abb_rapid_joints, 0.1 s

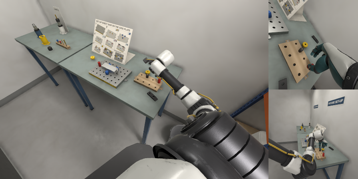R joints 9 45 95 21 -74 41, 467 -532 117, 0 0 -100, 80 -60 0, 34, tips 15 22 124, 24 72 125, 6 71 125, -10 40 66, -21 39 59. Torso joints 441. Base. Head -35 50. Camera 54 -51 679, 52 -37 -77, -58 -81 0
MoveAbsJ [8.7,45.1,94.7,21.3,-73.7,41.5], vmax, fine, tool0;
g_MoveTo 34.4;
Set_thumb [15.1,22.0,124.1];
Set_index [23.7,71.6,125.2];
Set_middle [6.3,71.3,125.4];
Set_ring [-10.0,40.3,66.4];
Set_little [-21.1,39.2,59.5];
Set_torso [440.7];
Set_base [0.0,0.0,0.0];
Set_head [-35.4,50.4];

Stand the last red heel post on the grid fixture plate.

MoveAbsJ [5.2,46.9,93.5,19.5,-72.4,49.2], vmax, fine, tool0;
g_MoveTo 34.6;
Set_thumb [15.2,22.0,124.1];
Set_index [23.6,71.4,125.1];
Set_middle [6.5,71.8,125.5];
Set_ring [-10.1,40.2,66.0];
Set_little [-21.6,39.2,59.5];
